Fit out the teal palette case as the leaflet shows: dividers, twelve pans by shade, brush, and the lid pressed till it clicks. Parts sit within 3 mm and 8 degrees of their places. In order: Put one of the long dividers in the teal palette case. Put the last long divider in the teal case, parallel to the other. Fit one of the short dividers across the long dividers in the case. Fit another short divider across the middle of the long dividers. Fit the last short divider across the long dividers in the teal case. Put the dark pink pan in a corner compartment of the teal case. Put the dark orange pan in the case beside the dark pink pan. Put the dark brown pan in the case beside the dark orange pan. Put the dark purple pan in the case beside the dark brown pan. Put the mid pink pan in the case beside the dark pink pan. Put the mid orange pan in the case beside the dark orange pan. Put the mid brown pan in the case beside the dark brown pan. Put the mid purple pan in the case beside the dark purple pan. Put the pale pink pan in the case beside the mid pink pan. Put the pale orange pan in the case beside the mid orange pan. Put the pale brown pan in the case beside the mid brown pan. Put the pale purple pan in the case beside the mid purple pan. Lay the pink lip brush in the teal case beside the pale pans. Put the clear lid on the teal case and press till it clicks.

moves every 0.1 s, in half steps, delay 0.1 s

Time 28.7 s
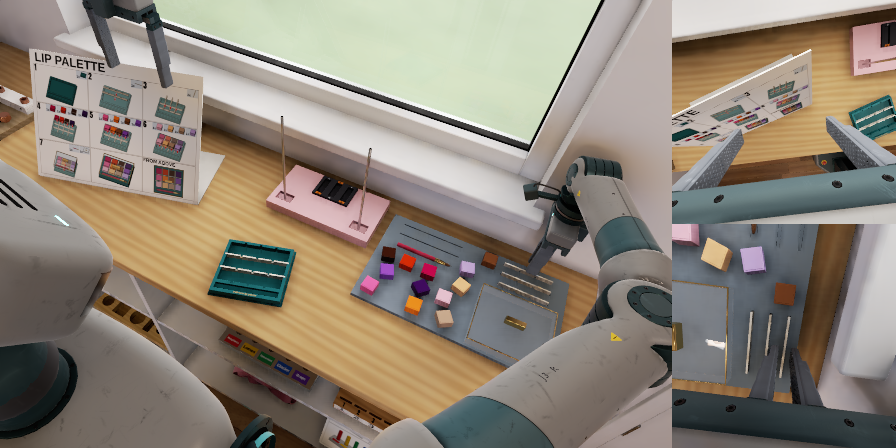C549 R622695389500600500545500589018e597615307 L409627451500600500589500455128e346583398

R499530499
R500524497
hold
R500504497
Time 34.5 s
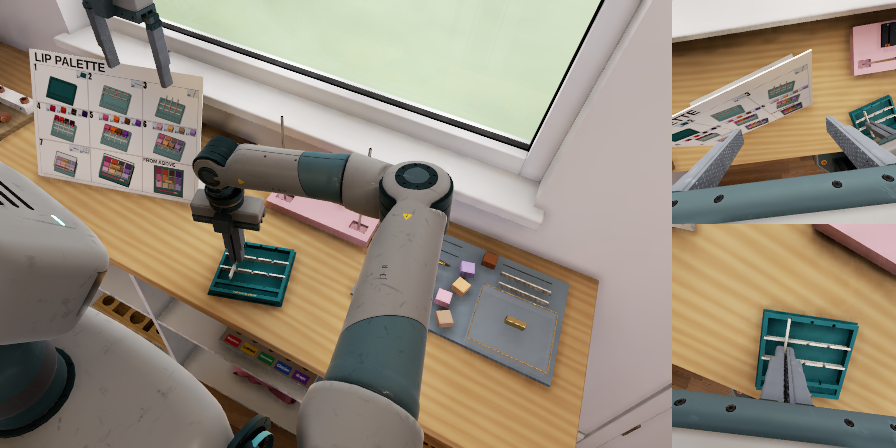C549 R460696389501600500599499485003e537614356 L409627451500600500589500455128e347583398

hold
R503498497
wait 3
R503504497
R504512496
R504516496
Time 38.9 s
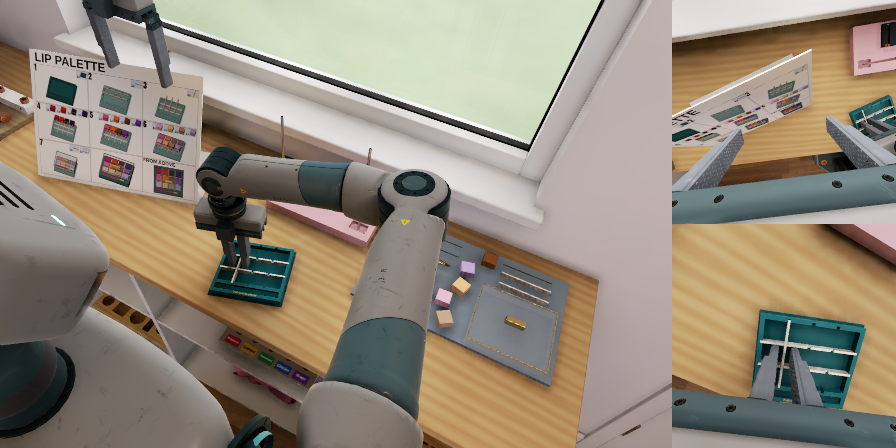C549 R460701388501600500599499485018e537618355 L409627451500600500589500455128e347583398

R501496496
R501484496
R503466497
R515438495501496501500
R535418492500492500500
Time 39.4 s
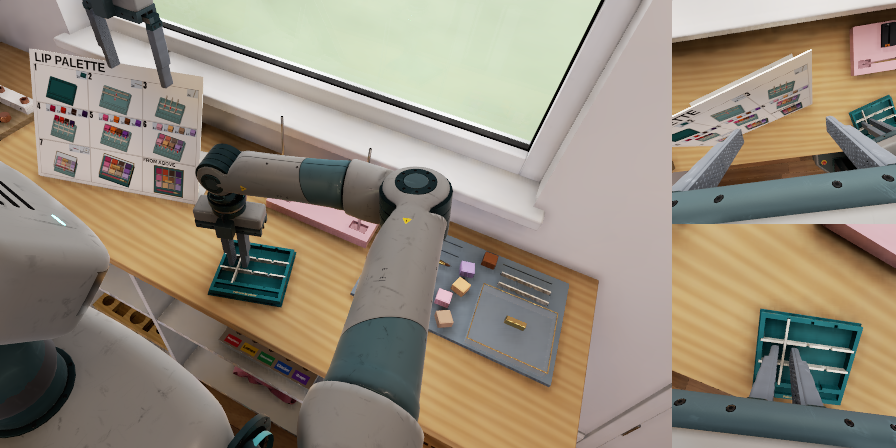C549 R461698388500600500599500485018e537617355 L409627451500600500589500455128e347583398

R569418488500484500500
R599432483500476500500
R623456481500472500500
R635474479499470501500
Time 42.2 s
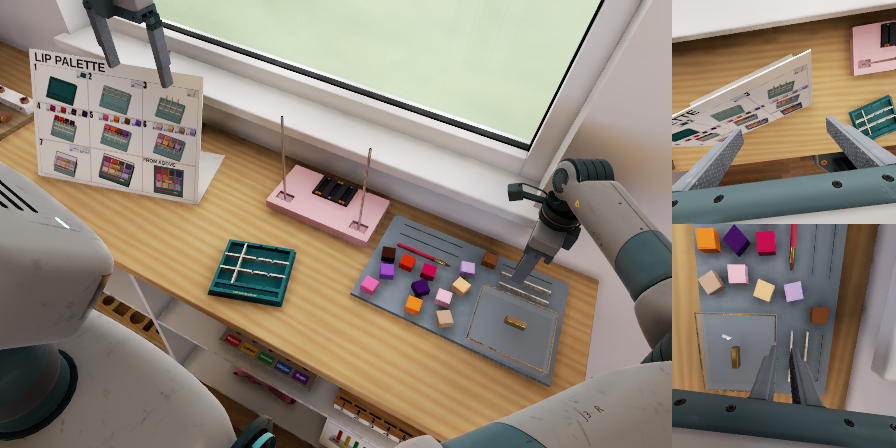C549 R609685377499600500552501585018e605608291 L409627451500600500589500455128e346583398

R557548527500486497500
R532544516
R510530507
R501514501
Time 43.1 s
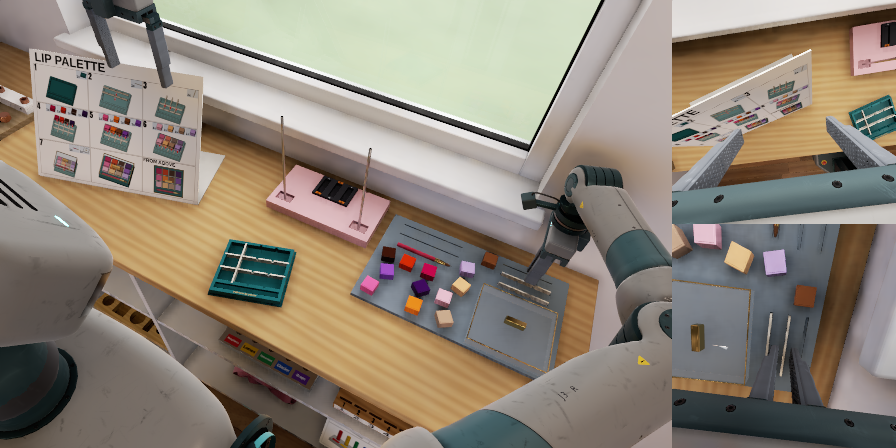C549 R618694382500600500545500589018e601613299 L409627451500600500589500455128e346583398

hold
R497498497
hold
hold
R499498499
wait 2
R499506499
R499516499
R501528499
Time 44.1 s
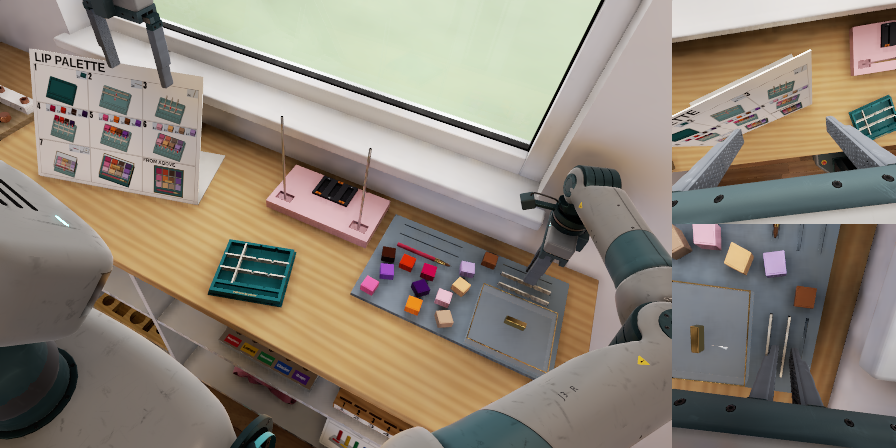C549 R618694382500600500545500589018e601613299 L409627451500600500589500455128e346583398

R501536499
R500532497
R499522499
R499512499
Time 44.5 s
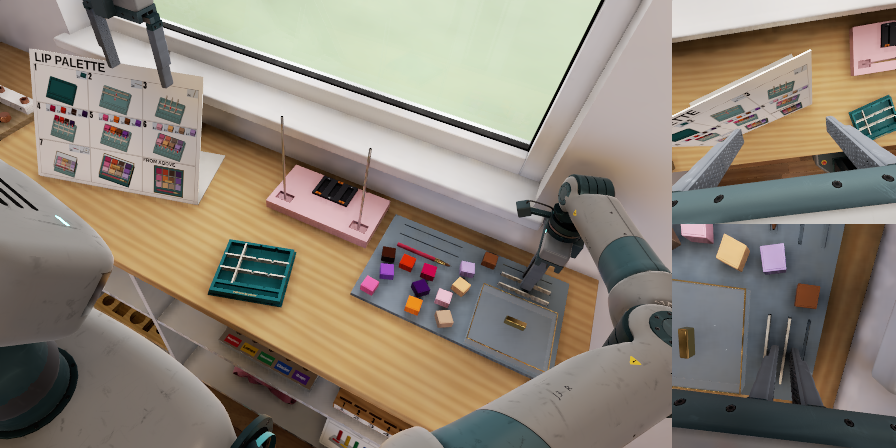C549 R618700382500600499545501589018e601616300 L409627451500600500589500455128e346583398

hold
hold
hold
R500498497500500500482
hold
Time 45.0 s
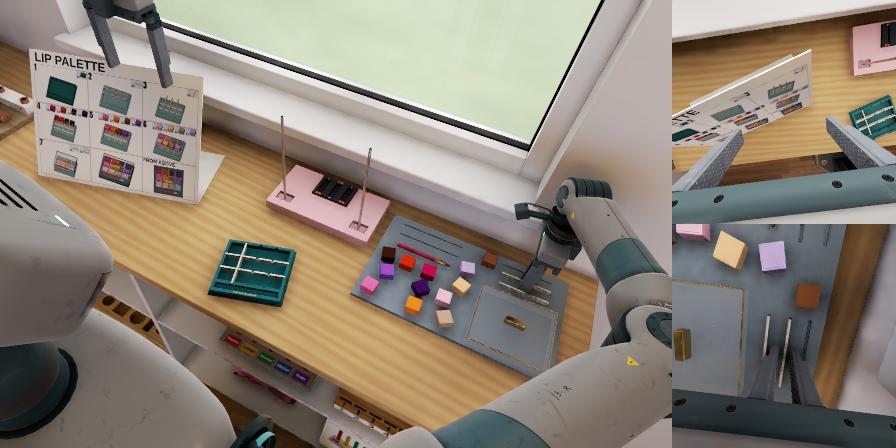C549 R618701382500600500545500589018e601617300 L409627451500600500589500455128e346583398

hold
hold
hold
hold
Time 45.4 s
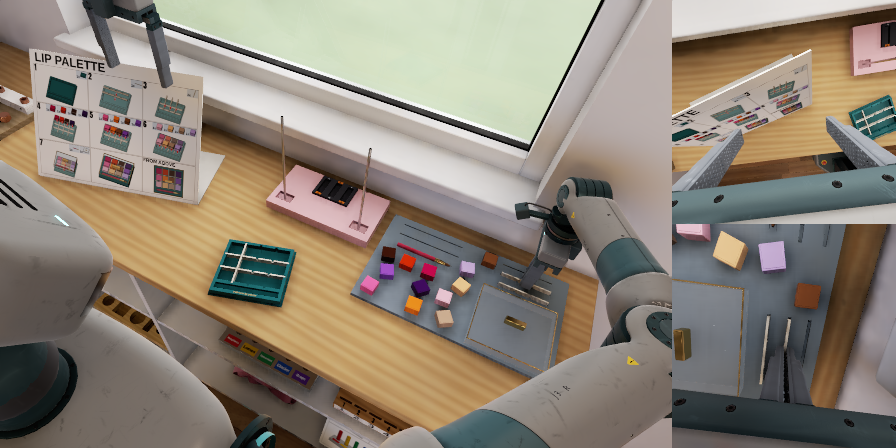C549 R618701382500600500545500589003e601617300 L409627451500600500589500455128e346583398

R500482497
R496464496
R484432491500504500500
R466412484501508499500
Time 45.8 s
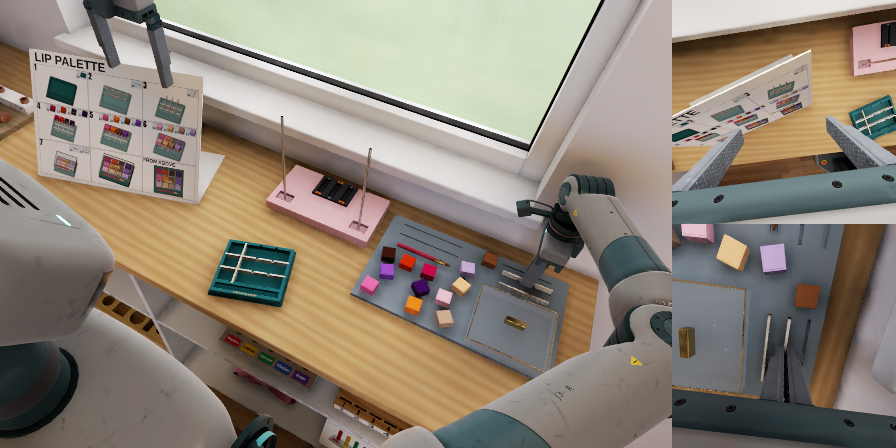C549 R618698382500600500545500589003e601616300 L409627451500600500589500455128e346583398

R435412469500514500500
R405428455500522500500
R384454442499528501500
R371474441500530503500e514476459
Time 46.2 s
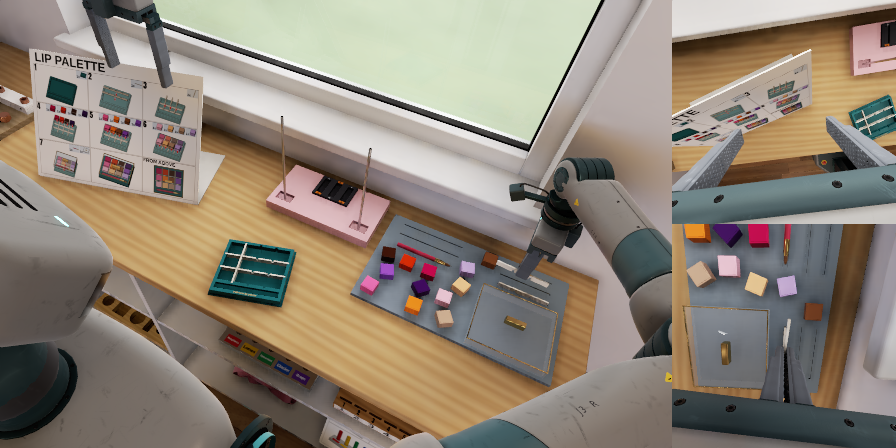C549 R607685377501600500553499585003e604609293 L409627451500600500589500455128e346583398

R363488444499532504500e509488473
R359496454499534504500e503492491
R355498467499534501500e496500513
R354500480499534501500e487496537
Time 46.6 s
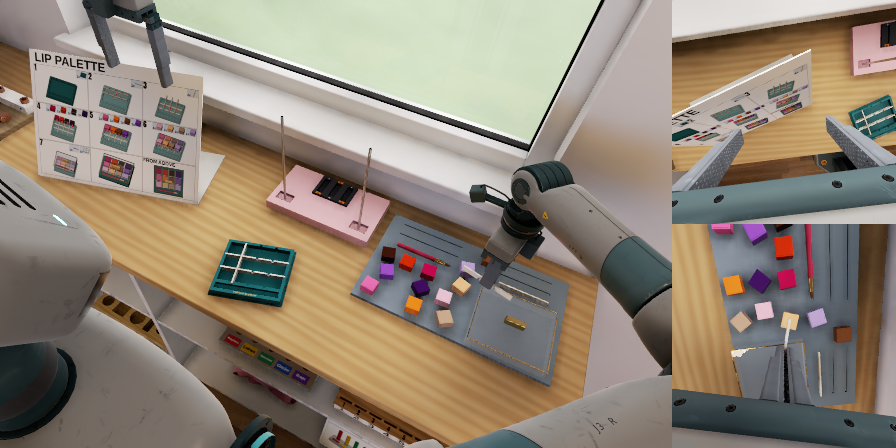C549 R585682369501600501568499573003e607606286 L409627451500600500589500455128e346583398

R351500494499534501500
R352500506500536503500
R352500517500536503500
R355498525500536503500
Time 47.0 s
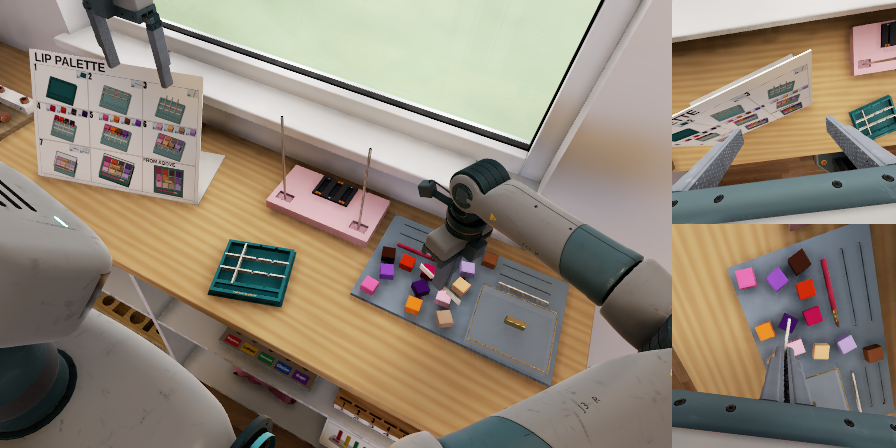C549 R561682368501600500581499558003e604605293 L409627451500600500589500455128e346583398

R357500532499534501500
R358498537500534500500e438496606
R358500539500534500500e428498611
R360498538501534501500e421494607
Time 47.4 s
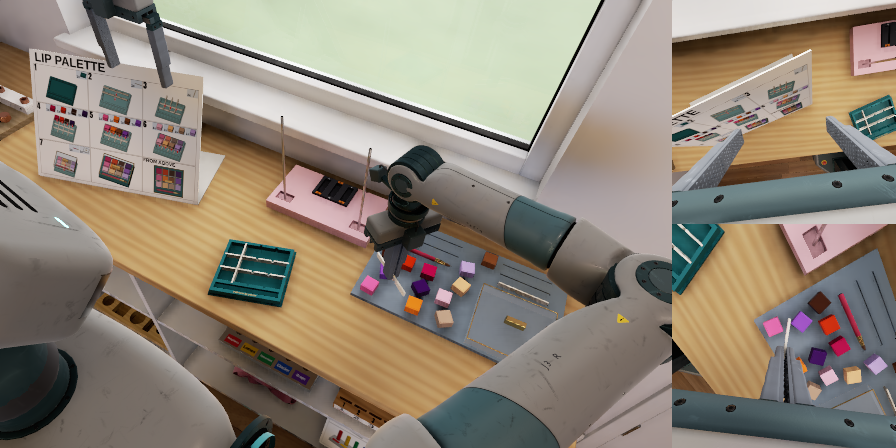C549 R534683375501600499592499538003e592605314 L409627451500600500589500455128e347583398

R358498537501534501500e419500603
R359500532501534501500e414504597
R358498531501534501500e409506593
R358500528501534501500e402506589
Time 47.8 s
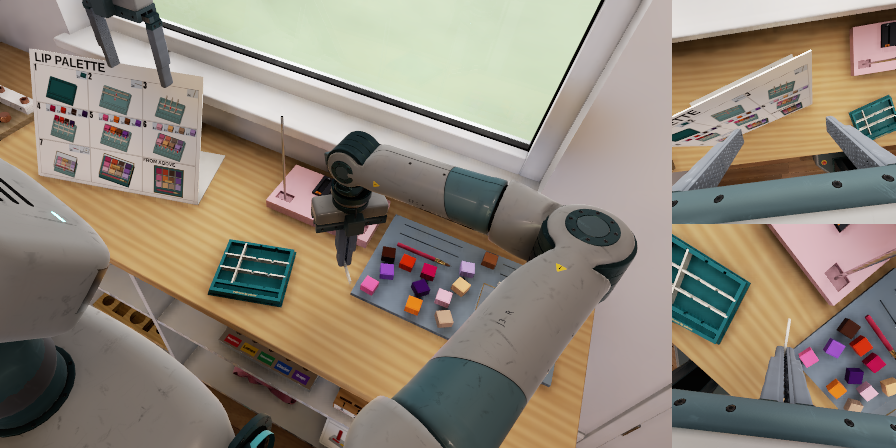C549 R513683380501600499598500522003e582604327 L409627451500600500589500455128e346582398

R356498524501534501500
R356500521501536501500
R360506517501534501500
R369518514501532501500
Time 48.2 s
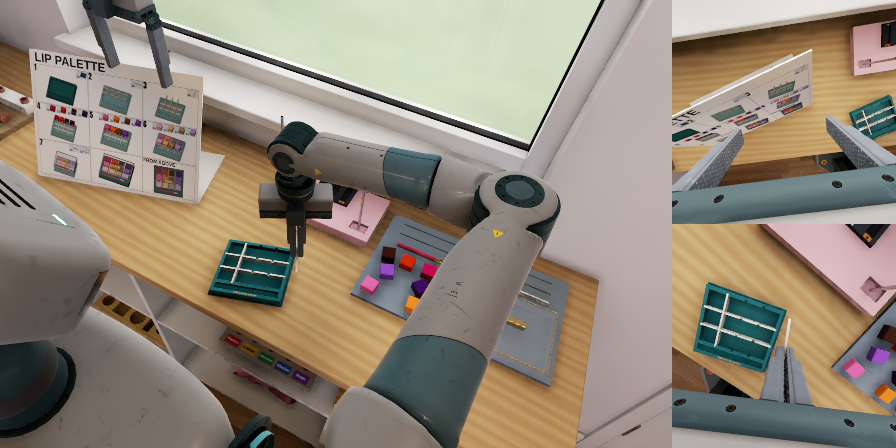C549 R486683385500600499600500499003e560605345 L409627451500600500589500455128e346583398

R390538512501526501500
R413554508501520501500
R446560504501514501500
R472552501
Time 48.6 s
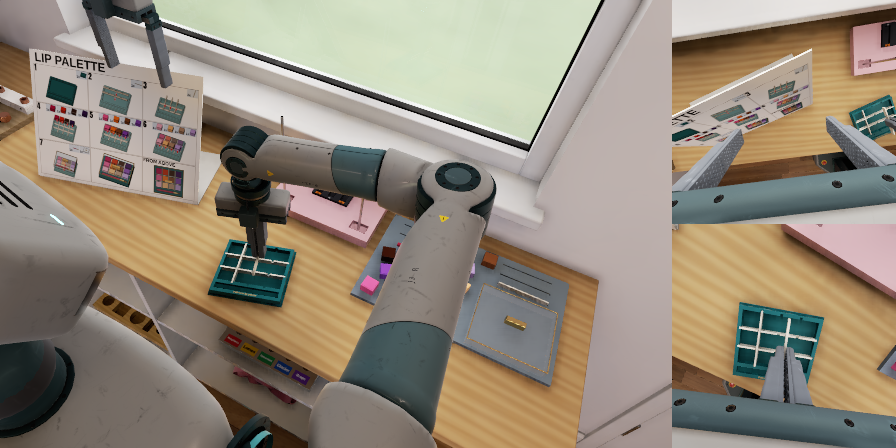C549 R470691387500600499599500486003e547611352 L409627451500600500589500455128e347583398

R490534499
hold
R500504497501500499500
hold
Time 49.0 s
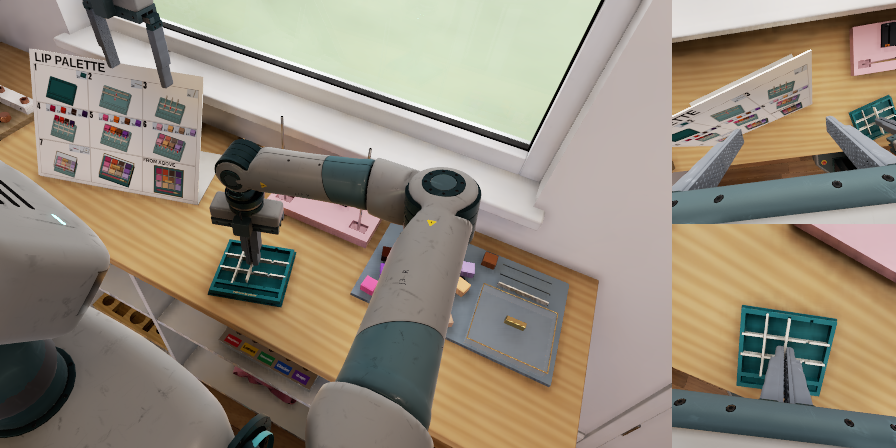C549 R469695387500600500599500485003e545614352 L409627451500600500589500455128e347583398

hold
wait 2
R503498497
R504498498
hold
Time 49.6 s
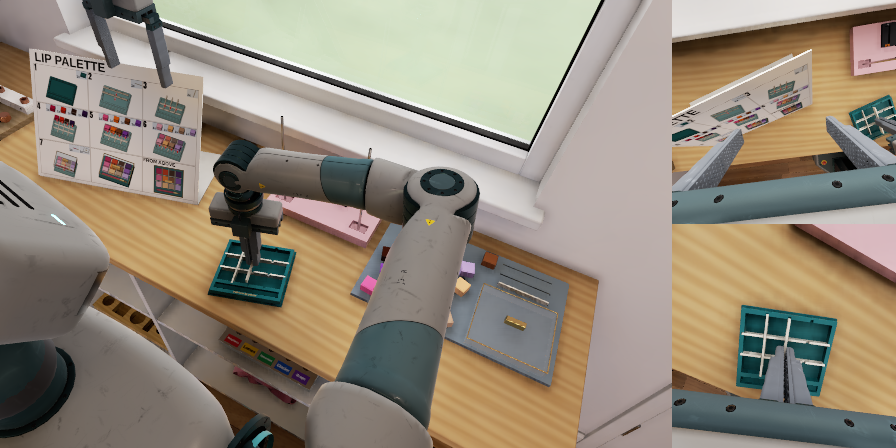C549 R469695387500600500599500485003e545614352 L409627451500600500589500455128e347583398

hold
hold
R501504499
R501512499
R501516499
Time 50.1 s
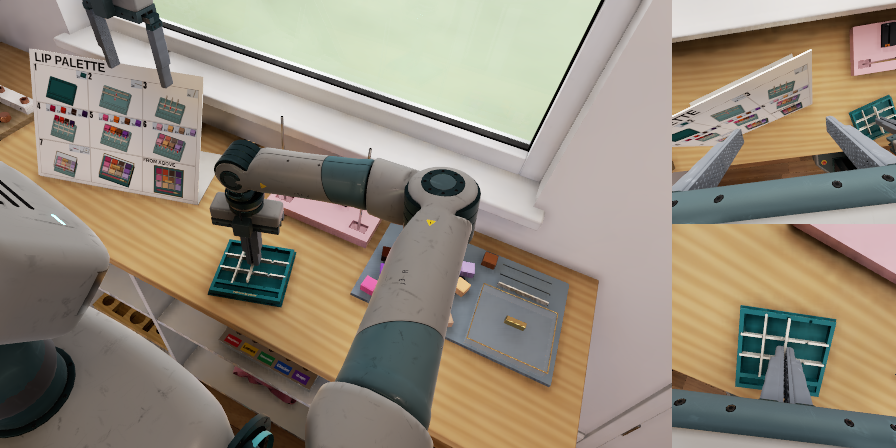C549 R469696387500600500599500485003e545614352 L409627451500600500589500455128e347583398

R500514497
R500512497
R500512497
R500512497
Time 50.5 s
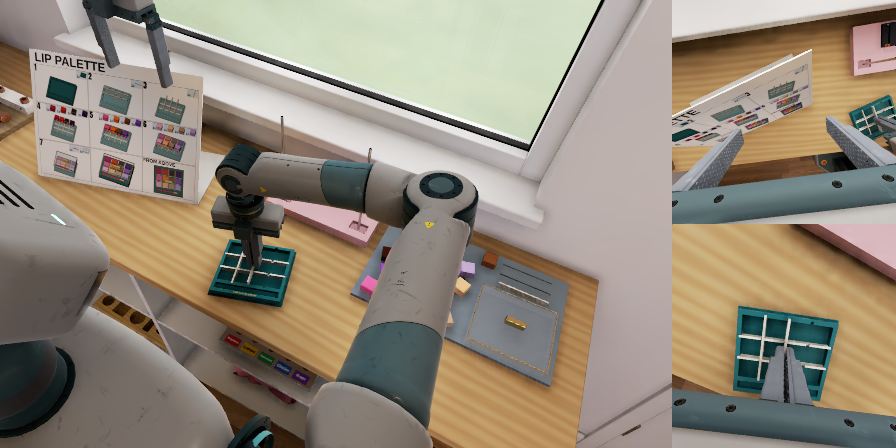C549 R469698387500600500599500485003e545615352 L409627451500600500589500455128e347583398

R501510499
R501506499
hold
hold
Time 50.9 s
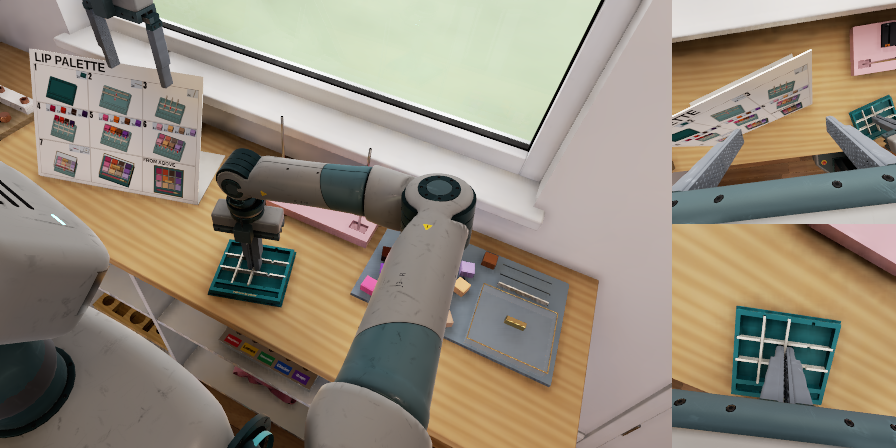C549 R469700387500600500599500485003e545617352 L409627451500600500589500455128e347583398

hold
R500500497
R500502497
hold
R500500497500500500515
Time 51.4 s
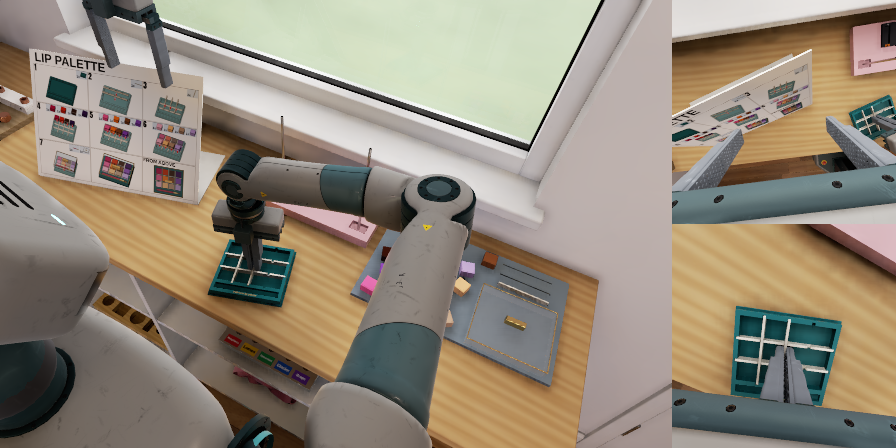C549 R469701387500600500599500485003e545617352 L409627451500600500589500455128e347583398

hold
hold
hold
R503496497
R503482497
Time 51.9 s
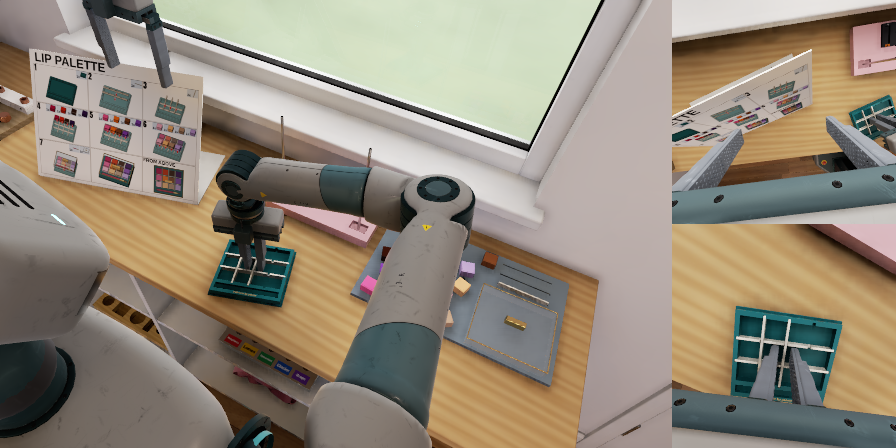C549 R469701387500600500599500485018e545617352 L409627451500600500589500455128e347583398

R506464497
R518436495500494500500
R541416492500490500500
R576418484500480500500
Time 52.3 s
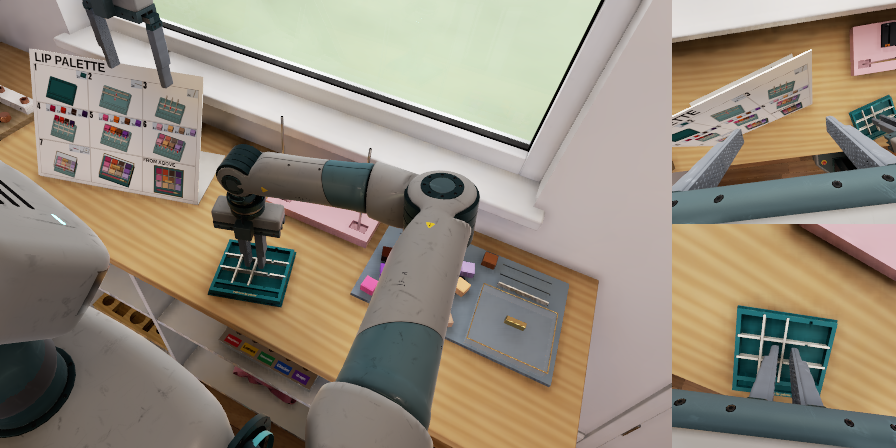C549 R470696387500600500599500486018e546614352 L409627451500600500589500455128e347583398

R608434479500474500500
R631458472500468500500e606466438
R642476472499466501500
R643488471499464501500
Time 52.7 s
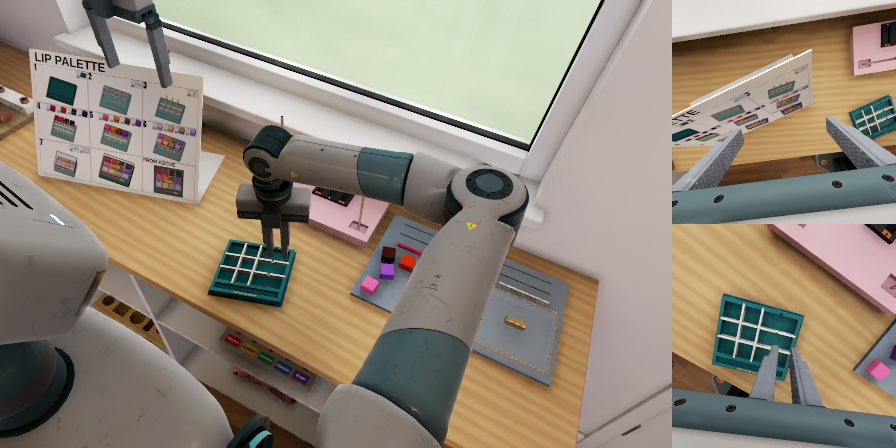C549 R485685384500600501600500499018e560606345 L409627451500600500589500455128e347583398

R645494472499464499500
R645496472499464499500
R645498475499464499500
R646498476500464500500
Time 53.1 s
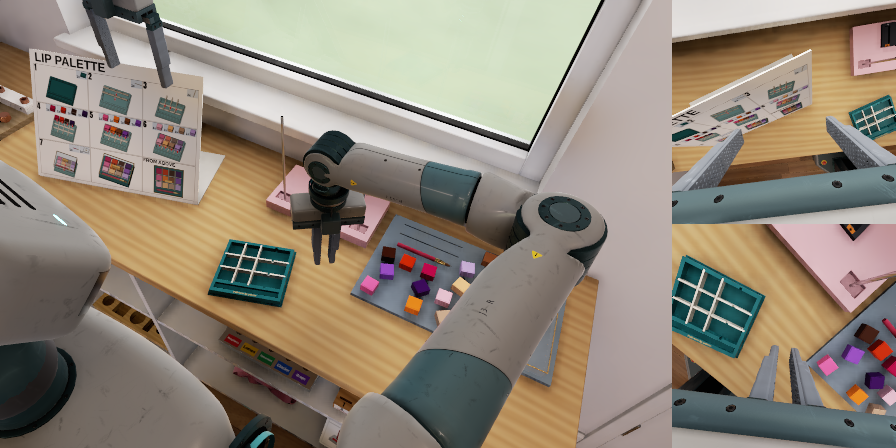C549 R509683380500600500598500520018e578605331 L409627451500600500589500455128e346583398

R646500476500464500500
R646500476500464500500e568496408
R645500478500464497500e560498413
R645498480500464497500e551500417 Le507498504
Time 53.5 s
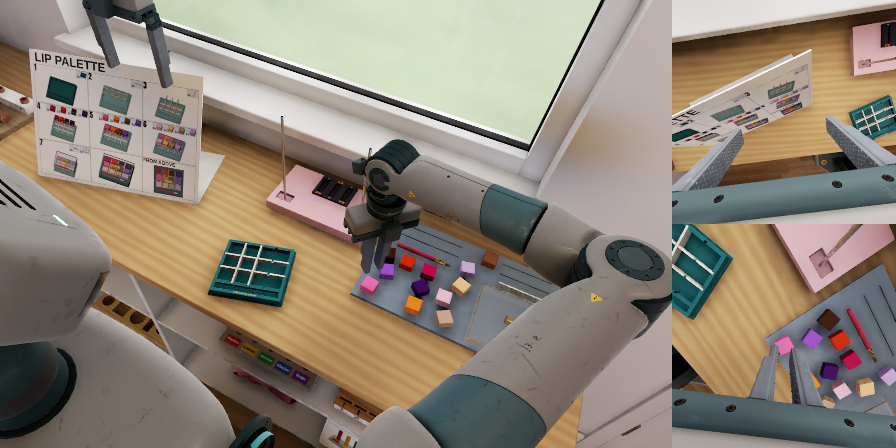C549 R533684377499600500592501540018e592606315 L409627451500600500589500455128e346583398

R647498482500464497500e546502419
R648500483500464500500
R648498489500464500500
R647498490500464500500
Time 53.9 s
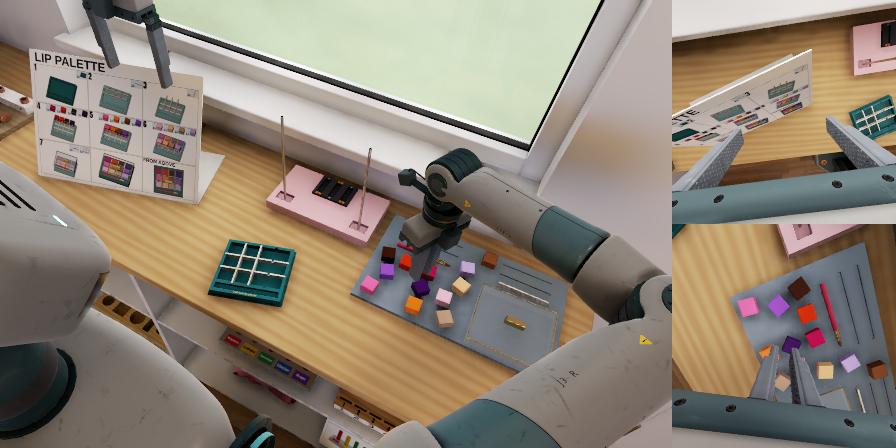C549 R558684374500600500582500558018e600606301 L409627451500600500589500455128e346583398

R647500493500464500500
R646498497501464499500
R646500500501464499500
R643502503500464497500
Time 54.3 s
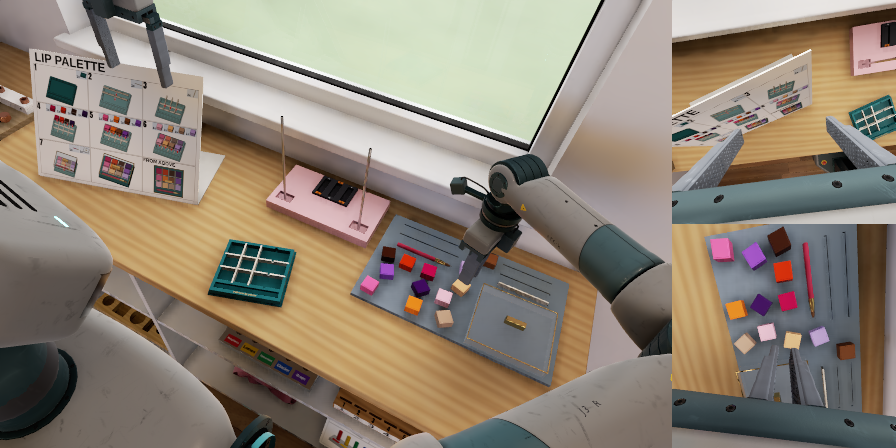C549 R585684374499600500566501575018e605607290 L409627451500600500589500455128e346583398

R639508505500466497500e500506497
R625524502500470497500e497514509
R606538501501474499500e496518516
R571548501501482499500
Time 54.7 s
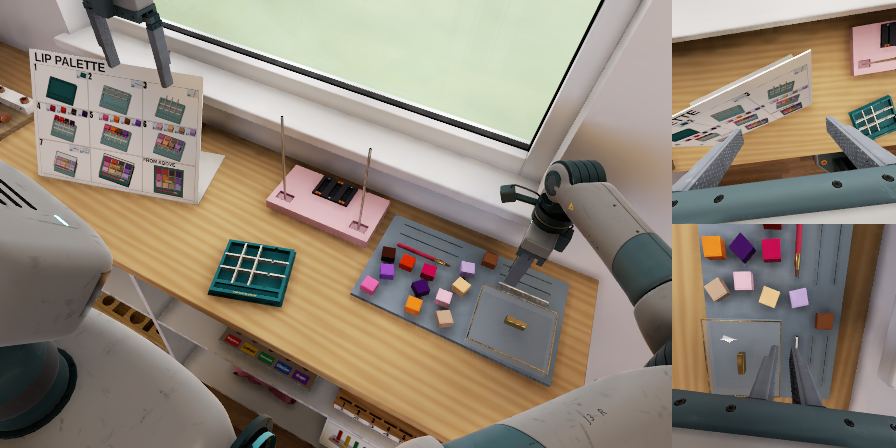C549 R605685375499600500552501585018e605608290 L409627451500600500589500455128e346583398

R540546502
R516532501
hold
hold
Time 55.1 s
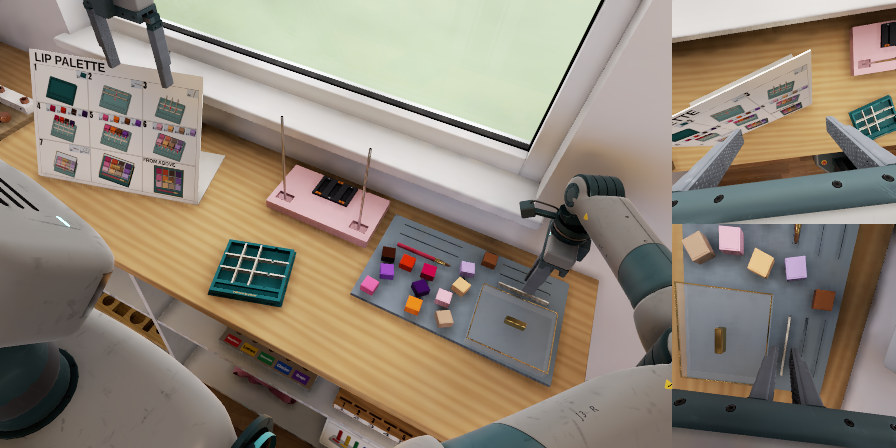C549 R615693375499600500545500589018e605612291 L409627451500600500589500455128e346583398

hold
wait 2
R499498499
R496498499
hold
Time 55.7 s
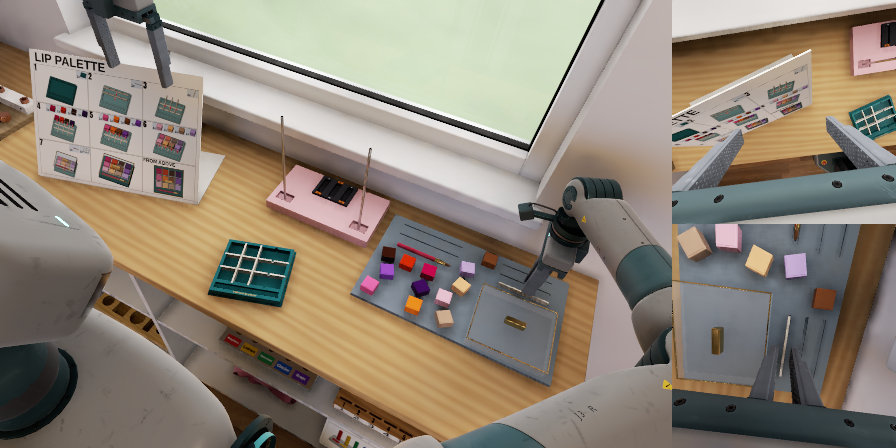C549 R615694375500600500545500589018e605612291 L409627451500600500589500455128e346583398

hold
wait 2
R499506499
R500516500
R500530500
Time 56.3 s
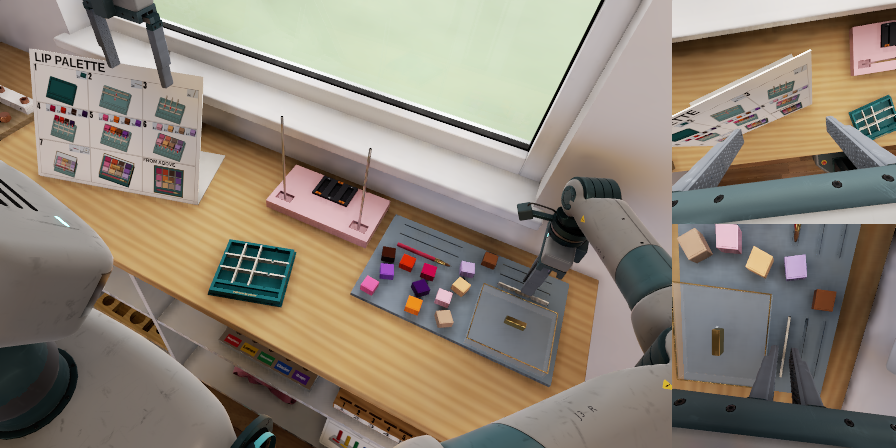C549 R615694375500600500545500589018e605612291 L409627451500600500589500455128e346583398

R500536500
R499532499
R500522497
R500510497
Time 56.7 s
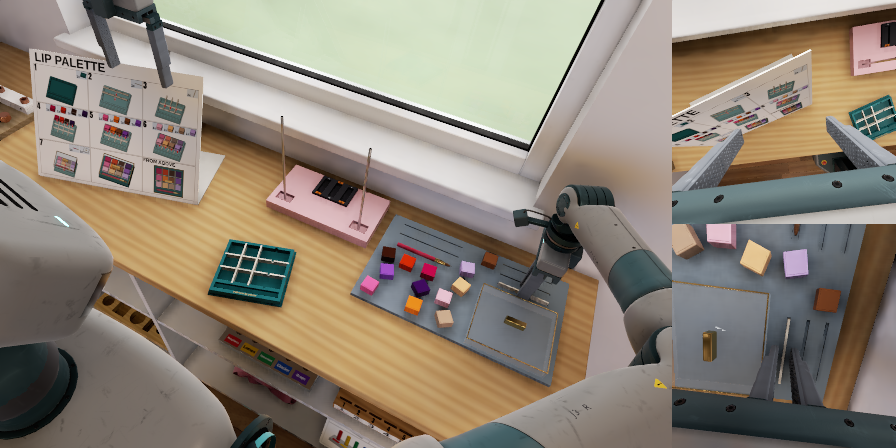C549 R615699376500600500545500589018e604615292 L409627451500600500589500455128e346583398

hold
hold
R499500499500500500482
hold
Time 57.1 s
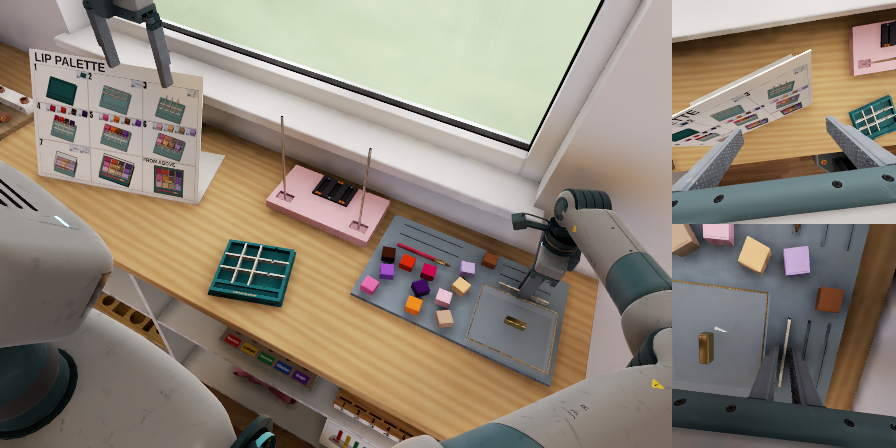C549 R615701376500600500545500589012e604616292 L409627451500600500589500455128e346583398

hold
hold
hold
hold
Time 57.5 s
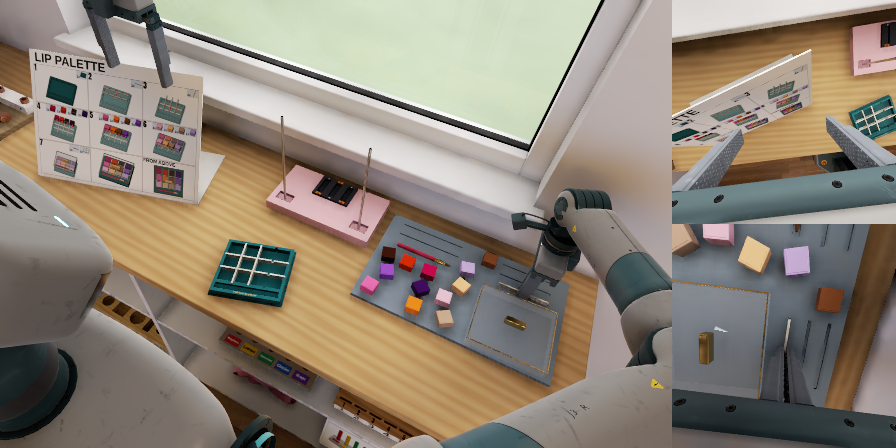C549 R615701376500600500545500589003e604616292 L409627451500600500589500455128e346583398

R500484497
R497466497
R486434498500504500500
R465412497500508500500
R431412495500518500500
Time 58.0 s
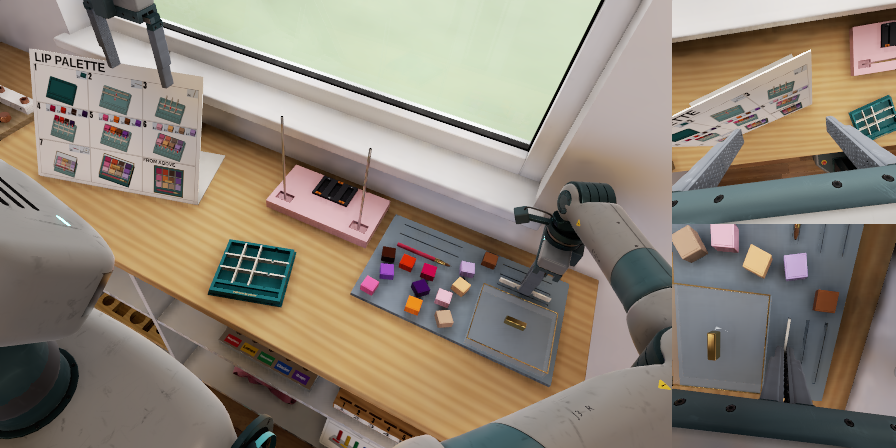C549 R614695376500600500546500589003e605614291 L409627451500600500589500455128e346583398

R399426493500526500500
R375452492500532500500
R364472492499534501500e495480511
R358488493499536501500
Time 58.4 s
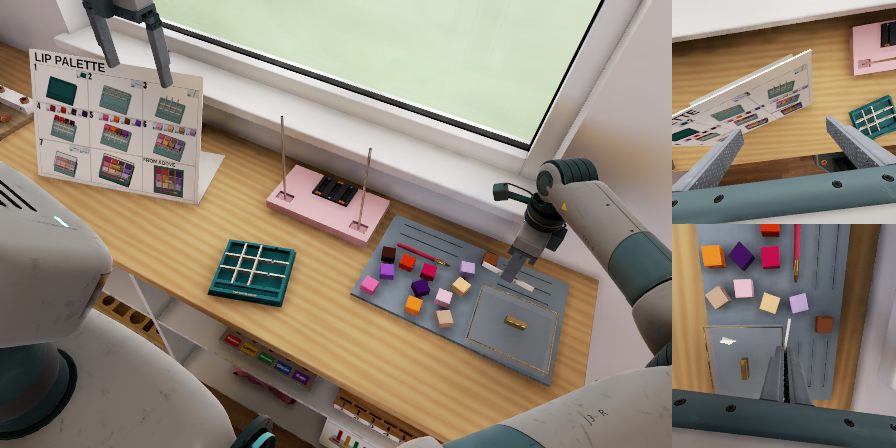C549 R594683375501600501561499579003e605607290 L409627451500600500589500455128e346583398

R357494494499538501500
R356498496499538501500
R354498497500538503500
R357498500500536503500
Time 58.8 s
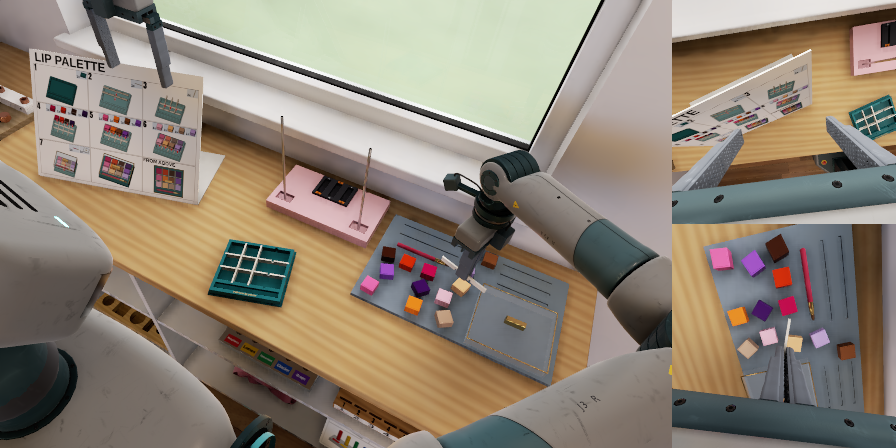C549 R574682374501600500575499566003e604605294 L409627451500600500589500455128e346583398

R356500504500536503500e467498570
R356500507499538501500e460494578 Le503504503
R356500510500538500500e451496586
R357500511500538500500e447496585
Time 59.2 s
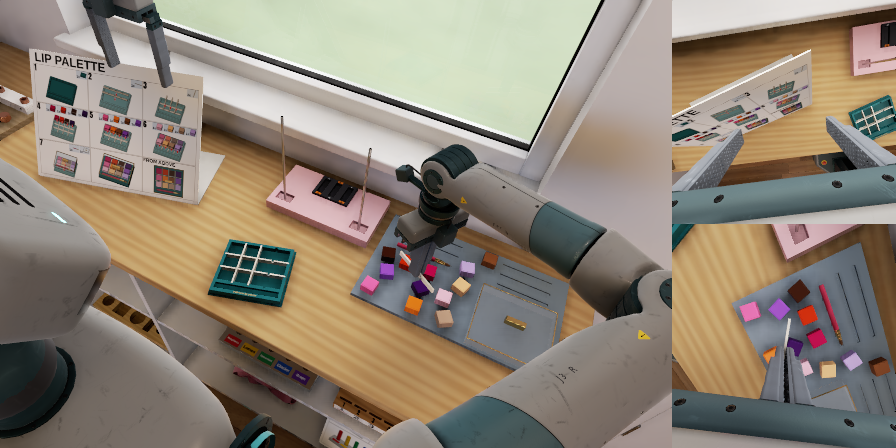C549 R550682375500600500587500549003e599605304 L409627451500600500589500455128e346582398

R359498515501538501500 Le506502503
R360498517501538501500
R359496518501538501500
R359500518500536500500
